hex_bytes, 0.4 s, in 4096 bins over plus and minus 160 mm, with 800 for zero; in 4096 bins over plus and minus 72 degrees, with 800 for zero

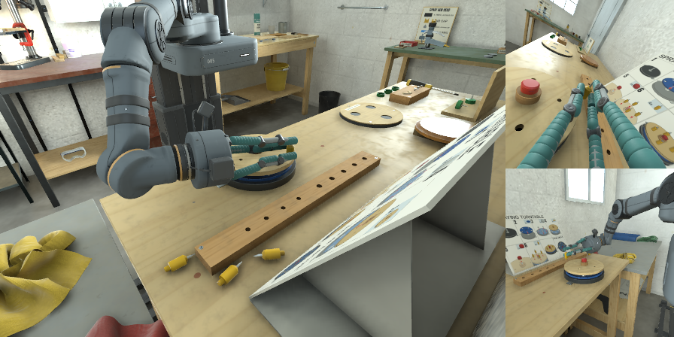R 65 260 483, 91 11 41, 22 -94 -25, 20. Base. Camera 1213, -1 54 84, 100 3 0

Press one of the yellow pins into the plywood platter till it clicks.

9B778274A7F38057E2E91800800800
